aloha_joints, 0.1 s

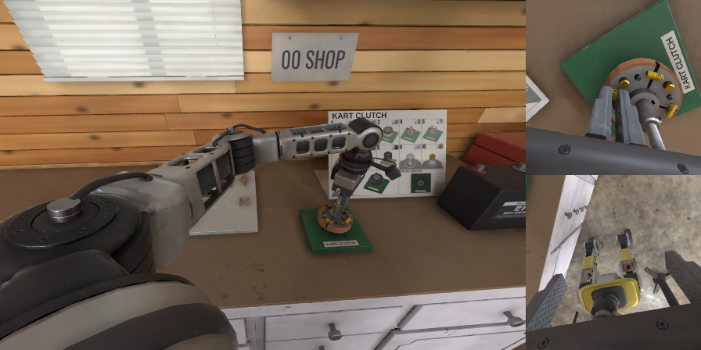R joints 136 28 -84 88 -46 115 -107, 325 -103 433, 0 0 -100, 0 -100 0, 110. L joints 78 39 -75 74 79 -95 -45, 539 248 76, 0 0 -100, -98 -18 0, 6. Torso joints 455. Base. Head 50 33. Camera 97 68 449, 54 64 -54, 77 -64 0
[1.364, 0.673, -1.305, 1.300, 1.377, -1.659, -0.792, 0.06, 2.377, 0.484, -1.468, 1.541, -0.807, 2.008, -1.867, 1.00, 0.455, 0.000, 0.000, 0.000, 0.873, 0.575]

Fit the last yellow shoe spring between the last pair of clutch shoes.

[1.389, 0.678, -1.353, 1.298, 1.405, -1.633, -0.789, 0.00, 2.380, 0.479, -1.468, 1.530, -0.806, 2.015, -1.871, 1.00, 0.453, 0.000, 0.000, 0.000, 0.873, 0.574]
